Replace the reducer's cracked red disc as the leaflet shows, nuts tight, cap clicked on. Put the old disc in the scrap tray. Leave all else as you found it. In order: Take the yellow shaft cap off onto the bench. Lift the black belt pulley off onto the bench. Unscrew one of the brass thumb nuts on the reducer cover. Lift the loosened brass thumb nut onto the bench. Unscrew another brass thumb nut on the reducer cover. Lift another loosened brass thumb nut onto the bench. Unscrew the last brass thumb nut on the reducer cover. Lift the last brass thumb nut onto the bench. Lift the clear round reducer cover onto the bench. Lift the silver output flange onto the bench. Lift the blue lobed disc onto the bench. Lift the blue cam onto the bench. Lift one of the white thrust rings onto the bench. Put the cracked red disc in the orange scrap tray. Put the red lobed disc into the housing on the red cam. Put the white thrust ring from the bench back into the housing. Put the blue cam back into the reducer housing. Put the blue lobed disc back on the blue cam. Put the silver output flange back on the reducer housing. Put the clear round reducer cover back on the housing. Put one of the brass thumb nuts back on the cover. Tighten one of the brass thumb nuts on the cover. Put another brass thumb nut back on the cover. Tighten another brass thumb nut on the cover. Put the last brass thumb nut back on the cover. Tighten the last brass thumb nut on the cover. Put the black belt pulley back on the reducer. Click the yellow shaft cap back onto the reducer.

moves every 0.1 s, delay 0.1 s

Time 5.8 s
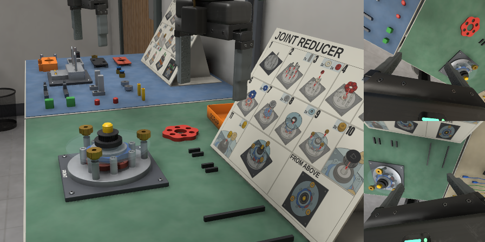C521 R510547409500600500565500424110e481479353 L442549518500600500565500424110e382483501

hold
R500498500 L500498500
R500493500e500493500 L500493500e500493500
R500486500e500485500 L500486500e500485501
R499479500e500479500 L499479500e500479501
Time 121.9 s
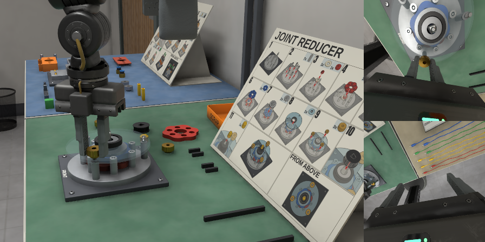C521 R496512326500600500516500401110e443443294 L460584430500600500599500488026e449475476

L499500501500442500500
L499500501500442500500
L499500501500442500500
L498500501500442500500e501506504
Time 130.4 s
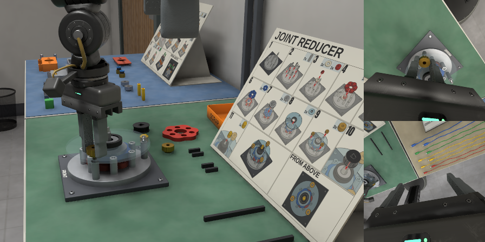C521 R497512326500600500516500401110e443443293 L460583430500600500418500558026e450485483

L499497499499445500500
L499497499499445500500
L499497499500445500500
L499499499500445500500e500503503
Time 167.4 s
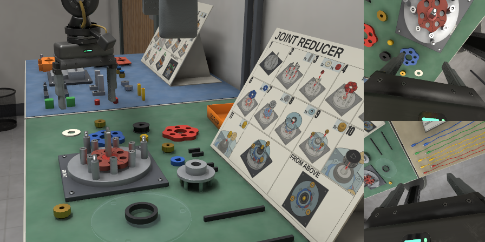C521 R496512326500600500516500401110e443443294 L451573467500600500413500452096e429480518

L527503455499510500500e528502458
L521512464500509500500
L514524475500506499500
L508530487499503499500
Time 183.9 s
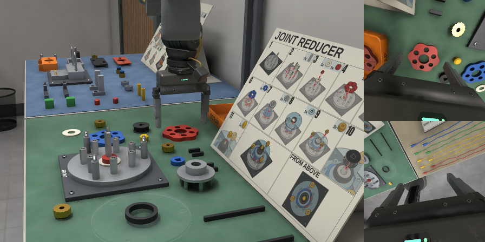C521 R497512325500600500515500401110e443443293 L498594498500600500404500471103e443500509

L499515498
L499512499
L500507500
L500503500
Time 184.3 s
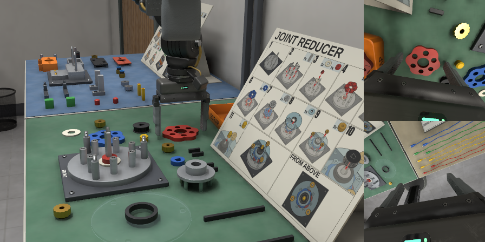C521 R497512325500600500515500401110e443443293 L498599497500600500404500471103e444504508

hold
L500500500500500500460
L500499500500500500460
L500500500500500500460
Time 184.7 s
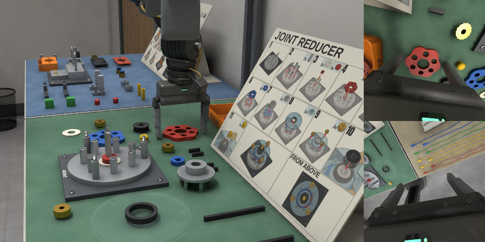C521 R497512325500600500515500401110e443443293 L498600497500600500404500471102e444504508

L500500500500500500460
L500498500500500500490
L500490500500500500490
L500479500500500500490
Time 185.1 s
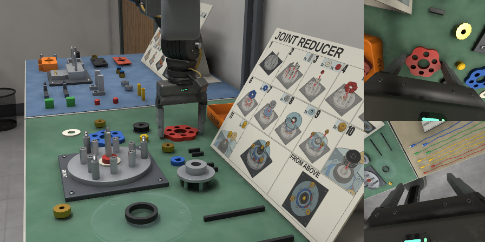C521 R497512325500600500515500401110e443443293 L498600497500600500404500471089e444504508

L499464500
L498452498
L495448493e492464504
L489453485
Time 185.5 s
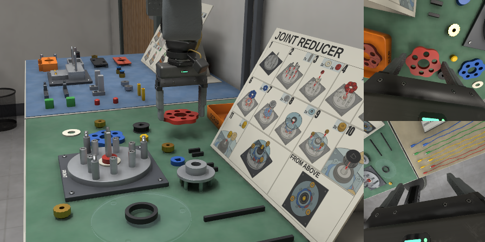C521 R497512325500600500515500401110e443443293 L498587497500600500404500471089e442496510

L481466473e491471504
L474481461e492478503
L469491455499499500500e496486500
L467497452
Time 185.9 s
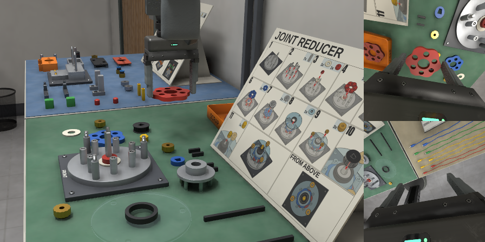C521 R497512325500600500515500401110e444443293 L491572487500600501404501471089e439484511

L467500451499499501500
L468501452500499501500e506490486
L467501451e508486481
L467500451500499501500
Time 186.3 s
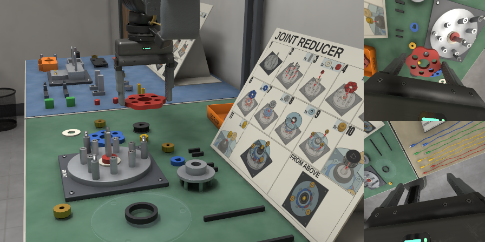C521 R497512325500600500515500401110e444443293 L478572467501600500405501469089e439481509

L470500455499499501500
L474502462
L483506475
L491510486
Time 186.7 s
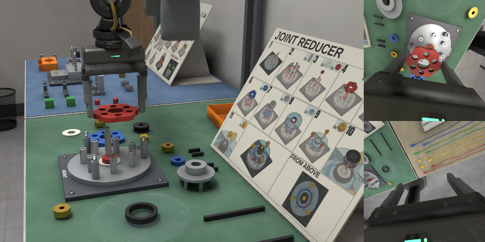C521 R497512325500600500515500401110e444443293 L466572449500600500405500468089e443479500

L496508495
hold
L500500500
hold
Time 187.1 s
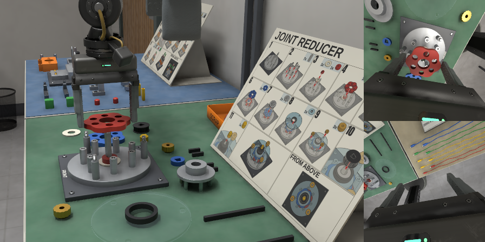C521 R497512325500600500515500401110e444443293 L464575445500600500405500468089e445481498

L500501499
L500507499
L501514499
L501521499
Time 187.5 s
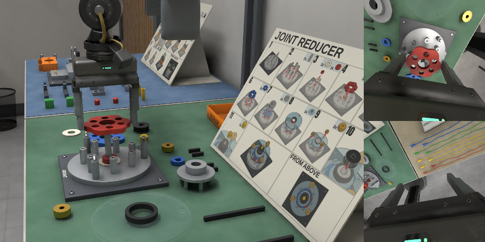C521 R497512325500600500515500401110e444443293 L464577445500600500405500468089e446482498

L500525499
L500523500e505515495
L500518500
L499514500
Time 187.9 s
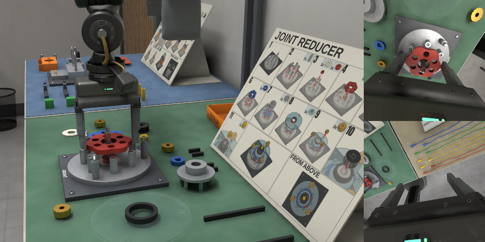C521 R497512325500600500515500401110e444443293 L464586445500600500405500468089e448489497

L499512500
hold
L500502500
hold
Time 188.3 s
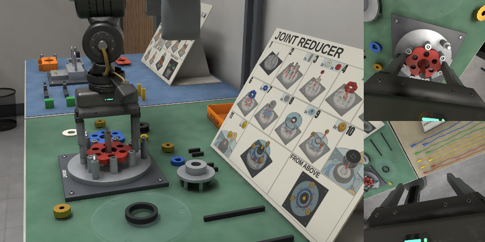C521 R497512325500600500515500401110e444443293 L464590445500600500405500468089e449492496

hold
L500501500
L500503500
L500504501500499500500
L500503501
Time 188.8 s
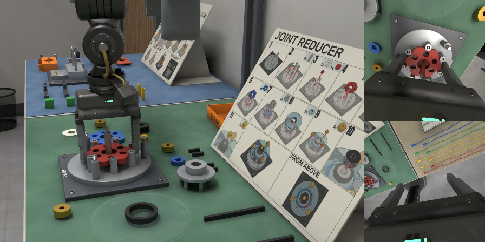C521 R497512325500600500515500401110e444443293 L464591445500600500405500468089e449493496

hold
L500502500
hold
hold
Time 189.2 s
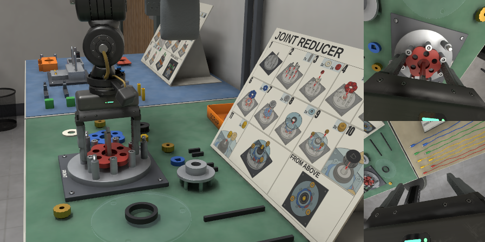C521 R497512325500600500515500401110e444443293 L464591445500600500405500468089e449493496

L499500502
hold
L500500500
L500499498
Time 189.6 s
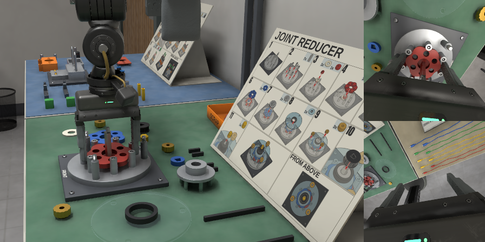C521 R497512325500600500515500401110e444443293 L464592445500600499405500468089e449493497

L499499498
L499499500
L500500501
L502500502
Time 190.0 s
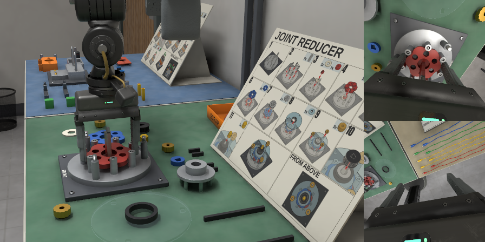C521 R497512325500600500515500401110e444443293 L464592445500600500405500468089e449493496

L501500501
L499501500
hold
hold
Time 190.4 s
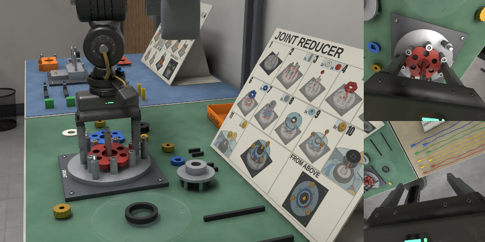C521 R497512325500600500515500401110e444443293 L464592445500600500405500468089e449494497

hold
L500503500
L500506500500500500514
L499505500500500500508
hold
